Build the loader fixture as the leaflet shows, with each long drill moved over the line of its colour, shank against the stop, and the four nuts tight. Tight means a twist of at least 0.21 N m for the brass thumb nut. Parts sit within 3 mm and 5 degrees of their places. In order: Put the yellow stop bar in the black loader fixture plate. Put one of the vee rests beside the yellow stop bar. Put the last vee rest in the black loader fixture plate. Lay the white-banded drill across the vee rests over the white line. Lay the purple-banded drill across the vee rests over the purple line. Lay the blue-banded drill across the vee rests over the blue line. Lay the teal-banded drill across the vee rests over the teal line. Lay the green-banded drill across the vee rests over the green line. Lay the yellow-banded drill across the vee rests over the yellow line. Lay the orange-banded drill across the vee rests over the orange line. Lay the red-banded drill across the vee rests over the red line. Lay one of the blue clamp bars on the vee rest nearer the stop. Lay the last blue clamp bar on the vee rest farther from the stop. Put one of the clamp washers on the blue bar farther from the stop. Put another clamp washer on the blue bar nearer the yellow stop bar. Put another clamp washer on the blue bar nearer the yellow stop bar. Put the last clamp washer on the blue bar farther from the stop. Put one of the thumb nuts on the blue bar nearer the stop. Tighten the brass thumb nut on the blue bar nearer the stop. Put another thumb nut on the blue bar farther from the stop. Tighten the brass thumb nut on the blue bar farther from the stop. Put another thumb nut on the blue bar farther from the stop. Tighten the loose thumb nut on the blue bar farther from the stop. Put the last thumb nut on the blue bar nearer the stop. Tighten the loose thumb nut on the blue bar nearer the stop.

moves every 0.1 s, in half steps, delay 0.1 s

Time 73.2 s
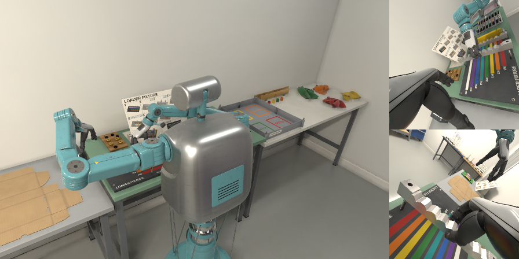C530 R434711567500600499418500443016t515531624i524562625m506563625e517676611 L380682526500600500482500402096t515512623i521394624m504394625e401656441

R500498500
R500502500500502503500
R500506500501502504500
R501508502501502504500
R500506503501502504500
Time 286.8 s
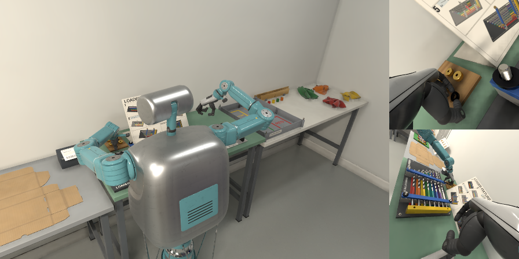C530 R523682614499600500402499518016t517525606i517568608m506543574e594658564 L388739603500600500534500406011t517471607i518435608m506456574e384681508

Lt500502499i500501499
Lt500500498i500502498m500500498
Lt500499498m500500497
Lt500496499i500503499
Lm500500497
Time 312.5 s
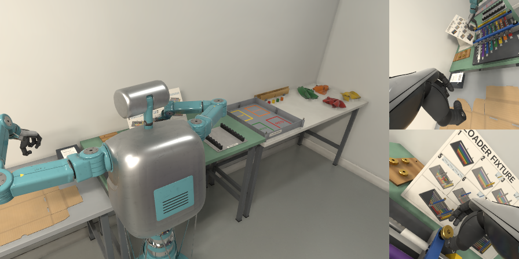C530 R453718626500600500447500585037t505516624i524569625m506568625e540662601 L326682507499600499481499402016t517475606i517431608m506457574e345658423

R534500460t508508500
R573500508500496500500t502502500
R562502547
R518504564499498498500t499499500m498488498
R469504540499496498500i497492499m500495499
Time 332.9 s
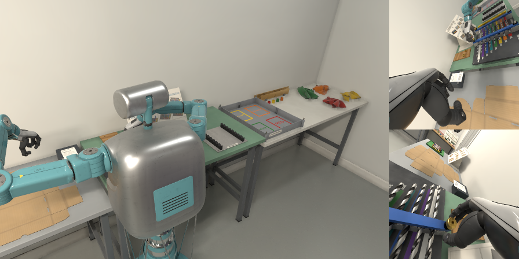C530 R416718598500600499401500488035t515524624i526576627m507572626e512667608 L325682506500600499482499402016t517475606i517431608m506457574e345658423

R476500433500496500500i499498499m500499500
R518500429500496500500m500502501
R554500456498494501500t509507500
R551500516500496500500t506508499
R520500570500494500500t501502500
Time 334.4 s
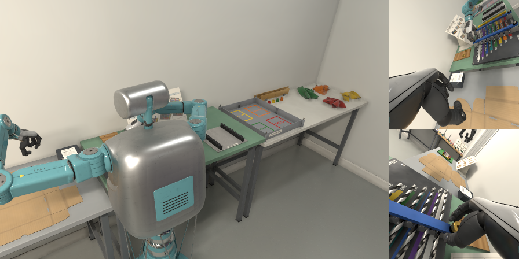C530 R418718595499600499404499474034t516525624i524570625m508579627e512667608 L325682506499600500482499402016t517475606i517431608m506457574e345658423

R453504482500496500500i498493499m500496499e450498501
R486500432500496500500m500499500
R529498433500494500500i500499500
R559500465498494501500t509506500i500501500
R548500522500496500500t508509500i500501500
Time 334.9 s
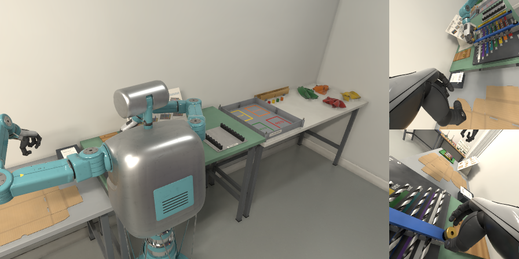C530 R413718591500600499405500469036t510518624i523568625m506569625e506667608 L325682507499600499481499402016t517475606i517431608m506457574e345658423

R511502570500496500500t502503500
R469502572502496499500t500501500
R444504536500496497500t499499500m498490498
R455502478500496500500t499499500i499493499e452494499
R492500430500496500500i500498500m500499500
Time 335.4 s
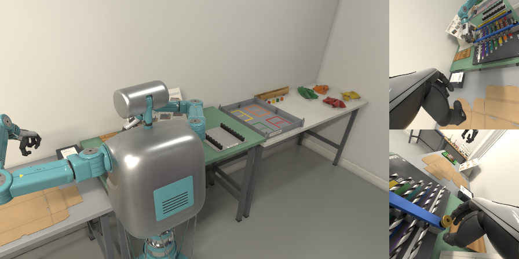C530 R412718600500600499406500465030t516525624i524571625m506570625e505668608 L325682507499600499482499402016t517475606i517431608m506457574e345658423

R536498435501496502500
R560500469498494501500t509506500m501501500
R546500526500494500500t507508499m500501500
R505502573t502502500
R464502568499496498500m499497499
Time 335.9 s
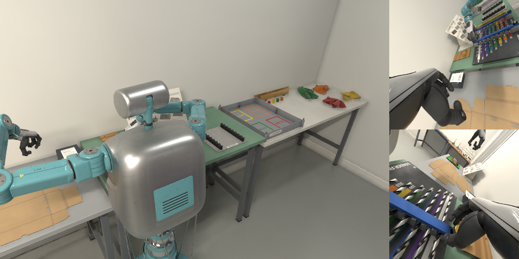C530 R419718592500600500408499460032t515524624i524569625m507572626e511667608 L325682506499600499482499402016t517475606i517431608m506457574e345658423

R441504530502496499500t499499501m498489498e436498500
R458504476502496499500t499500500i498493499m500496499
R497498429501496502500m500499500
R539498438501496502500i500499500
R563500475497494500500t508507500i500501500m500501500
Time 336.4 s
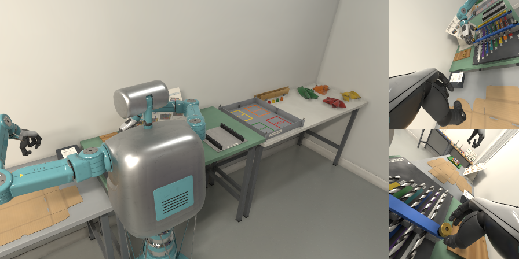C530 R411719594500600500410500457035t507518625i524569625m506568625e503668608 L325682507500600499482499402016t517475606i517431608m506457574e345658423

R545500530500496500500t506508499i500501500
R499502572500496500500t502502500
R460502567500496500500t501500500e450500501
R440504525500496497500t499499500m498489498
R458502470502496499500i499492499m500496499
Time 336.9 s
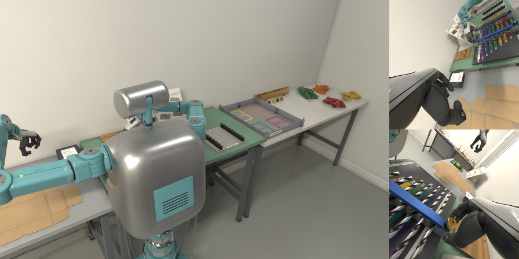C530 R415719599500600499412499452034t516525624i525576626m507572626e506669608 L325682506499600499482499402016t517475606i517431608m506457574e345658422

R502500429500496500500i500498500m500499500
R544498441501496502500
R564500479498494501500t509507500
R553500512500496500500t506507500m500501500
R527502516t502502500
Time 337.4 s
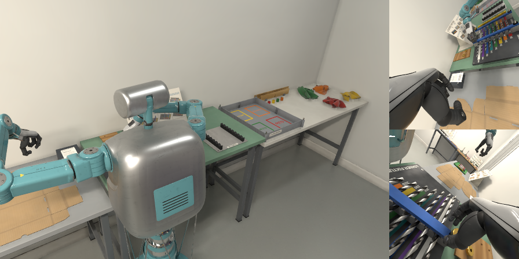C530 R417719591500600500414500448031t514523624i524569625m506569625e508668608 L325682506499600499481499402016t517475606i517431608m506457574e345658423

Rt500501500
Rt499500500m500496499
Rm500495499
R498502510m500494499
R480502541500498500500m499493499e474496501
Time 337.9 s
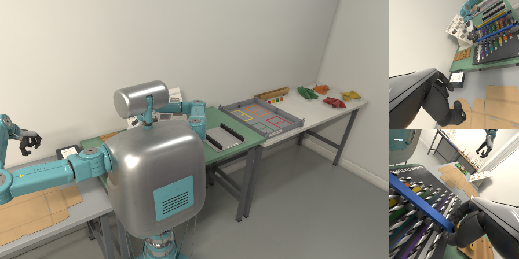C530 R421719592500600500415500447031t515525624i524569625m507573626e511669608 L325682506499600499482499402016t517475606i517431608m506457574e345658423

R457502566500496500500
R440502547502498499500m498489498
R443504499502498499500m499489497
R483500446503496500500i499496499m500500499
R531498428501496502500m500503501e532492504
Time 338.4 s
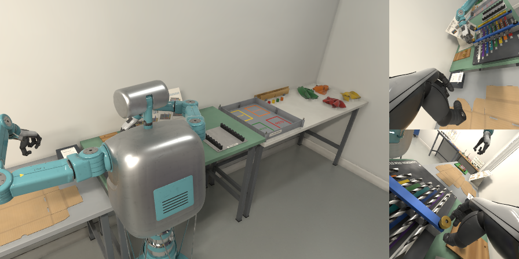C530 R410719598501600499417500444028t515525624i524570626m506565625e499669607 L325682507499600499481499402016t517475606i517431608m506457574e345658423

R559500462498496501500m500504501
R559500507497494500500t511509500
R514500556t504504499
R467502568499496498500t501501500
R440504541502496499500t499500500
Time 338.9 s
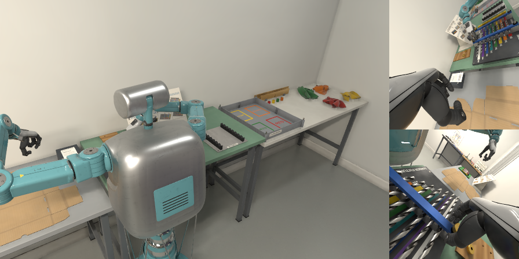C530 R419719594500600499420499440033t516525624i524569625m508576627e507669608 L325682506499600499482499402016t517475606i517431608m506457574e345658423

R444504493503496500500m499493498e442496494
R487500445501496502500m500499500e490492501
R536498432501496502500e536490505
R563500466499494498500
R557500511499494498500t510509500
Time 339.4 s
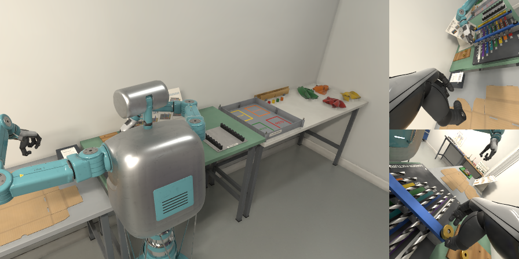C530 R413719592500600500422500437038t506516624i524569625m506569625e501668608 L325682507500600499481499402016t517475606i517431608m506457574e345658423

R510500557500496500500
R463502567500496500500t501501500
R438504535500496500500m499492498
R446504489502496499500m499493498
R493502443500496500500t499500500m500498500e494494500
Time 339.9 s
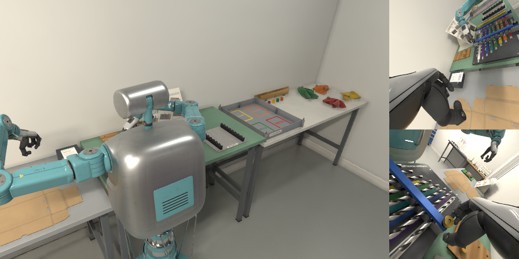C530 R412719599500600499425500433032t516525625i525572626m507570626e498670607 L325682506499600499482499402016t517475606i517431608m506457574e345658423

R540498433501496502500m500501500e545490506
R566498472500494500500
R558500516499494498500t511509500m500501500
R507500557499496498500
R456502565499496498500t501501500
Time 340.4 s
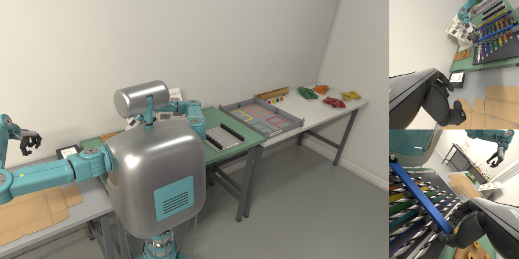C530 R419719593500600500429500430031t514523625i524569625m507570625e505669608 L325682506499600499482499402016t517475606i517431608m506457574e345658423

R432502532500496500500m498492499
R441502487m499491498e447494493
R496500443501496502500m500498500
R541496438
R541500477500496500500m500501500
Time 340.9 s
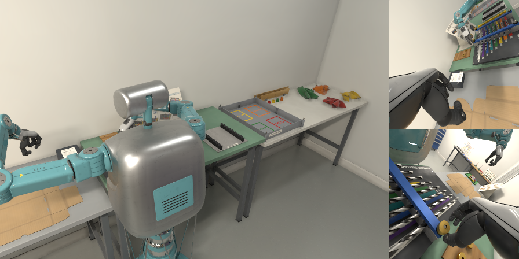C530 R410719595500600500432500427032t511522625i524569625m506568625e494669607 L325682507500600499482499402016t517475606i517431608m506457574e345658423

R517500517t515507500
R496498530t510509499
R496502517t503503499
Rt499500500
hold
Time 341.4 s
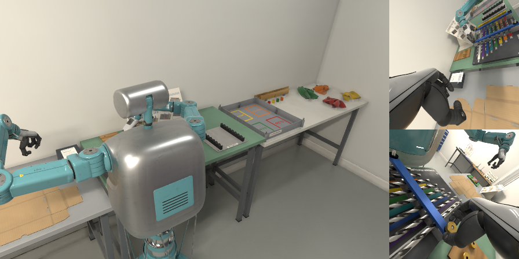C530 R414719595500600500433500426028t518526624i524569625m506569625e498670607 L325682507500600499482499402016t517475606i517431608m506457574e345658423

Rt498501500i500498500m500497500
Rt499504500i500496500m500495500
hold
Ri500496500m500495500
R500500500500502500500t500498500i500496500m500500499
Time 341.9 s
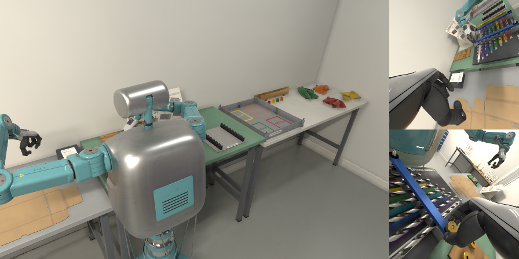C530 R415719595500600500433500426024t515527624i524566625m506566625e498670607 L325682507499600499482499402016t517475606i517431608m506457574e345658423

R500500500500512500500i500498500m500500499
R500500500500524500500t501516496i499494498m500492497
R501500502500530500500t503531489i498487495m499485494
R501500502500530500500t504533487i498486494m499484493e524488503
R500500500500530500500t504529489i498487496m499485494
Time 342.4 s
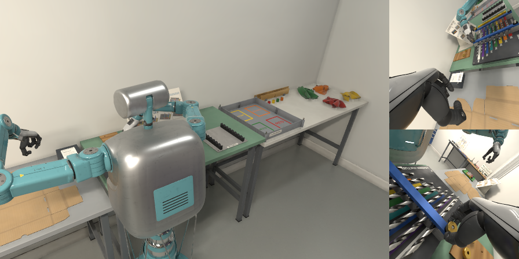C530 R415719595500600500423500436020t515529624i524563625m507565625e502670608 L325682507499600499482499402016t517475606i517431608m506457574e345658423

R498498501500530500500t505529488i497487495m499483493
R498498501500530500500t506533486i497485495m499481492
R498498501501530502500t508537482i496484493m499479490
R498498504501530502500t510539481i497483493m499478489
R498498504500530500500
